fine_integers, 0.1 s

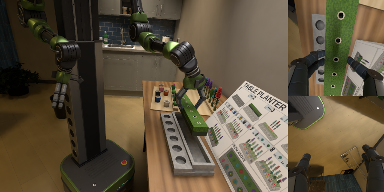R 135 -265 119, 7 -35 -93, 89 -40 22, 126, tips 0 -75 146, 12 74 147, -12 74 147. L 591 110 141, -1 -2 -100, 74 67 -2, 49, tips 0 33 144, 12 -33 146, -12 -33 146. Base. Camera 842 -514 453, -58 71 -40, 75 66 6
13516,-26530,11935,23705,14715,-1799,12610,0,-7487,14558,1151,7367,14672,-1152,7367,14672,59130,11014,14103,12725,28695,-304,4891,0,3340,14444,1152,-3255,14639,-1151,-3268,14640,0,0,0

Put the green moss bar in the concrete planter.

13980,-26937,11750,23763,14756,-1840,12610,0,-7483,14560,1151,7360,14675,-1151,7360,14675,59603,10635,13897,12756,28765,-268,3431,0,1042,13839,1151,-1265,14144,-1151,-1300,14155,2980,-3331,26
